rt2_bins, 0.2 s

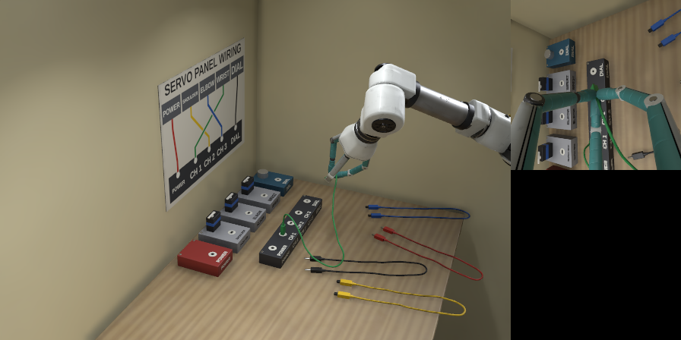R 599 -590 925, 35 -51 -78, -51 59 -62, 1, tips 0 -6 199, 6 4 199, -7 4 199. Base. Camera 503 700 1587, 19 -87 -46, -97 -22 1

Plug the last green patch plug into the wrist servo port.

0 128 128 128 128 128 128 255 128 128 128 128 128 128 128 128 128 128 128 128
